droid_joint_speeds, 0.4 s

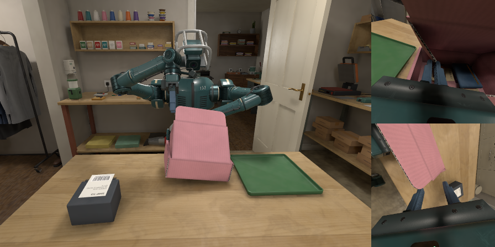R joints 109 28 -75 91 -95 102 -27, 515 -107 1108, 41 0 -91, 91 -2 41, 47. L joints 100 21 -115 121 -164 95 120, 519 59 946, 96 6 -27, 8 -100 6, 8. Torso joints 305. Base. Camera 1244 -84 1303, -94 4 -33, 4 100 0

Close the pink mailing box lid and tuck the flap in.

[-0.03, -0.18, -0.04, 0.07, -0.02, 0.00, 0.21, 0.57, 0.00, 0.00, 0.00, 0.00, 0.00, 0.00, 0.00, 1.00, 0.001, 0.000, 0.001, 0.001]
